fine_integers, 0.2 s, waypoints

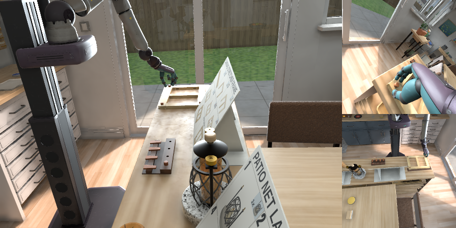R 470 363 35, 5 0 -100, 93 35 5, 27, tips 15 26 125, 24 67 125, 6 69 125, -10 42 60, -21 39 54. Base. Camera 518 -1178 552, -3 91 -42, 100 0 -7
47022,36297,3455,17638,25516,429,2673,1485,2630,12462,2426,6727,12541,622,6879,12485,-987,4151,5975,-2136,3896,5426,0,0,0

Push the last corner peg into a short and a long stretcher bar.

47119,36325,3551,17708,25613,459,2660,1492,2650,12465,2422,6735,12539,621,6706,12483,-995,4069,6352,-2168,3920,5649,41,62,0
